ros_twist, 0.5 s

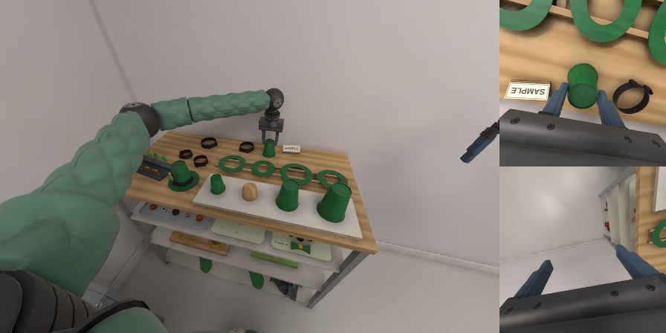R 639 -523 242, 0 0 -100, 0 100 0, 110. L 865 99 74, 1 0 -100, 1 100 0, 50. Base. Head 14 39. Camera 145 17 514, 74 19 -64, 25 -97 0

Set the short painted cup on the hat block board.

right_twist: {linear: {x: 0.000, y: 0.000, z: 0.000}, angular: {x: 0.00, y: 0.00, z: 0.00}}
right_gripper: {position: 0.110}
left_twist: {linear: {x: -0.004, y: 0.001, z: 0.025}, angular: {x: 0.00, y: 0.00, z: 0.00}}
left_gripper: {position: 0.049}
cmd_vel: {linear: {x: 0.000, y: 0.000}, angular: {z: 0.000}}
head: {pan: 0.00, tilt: 0.00}
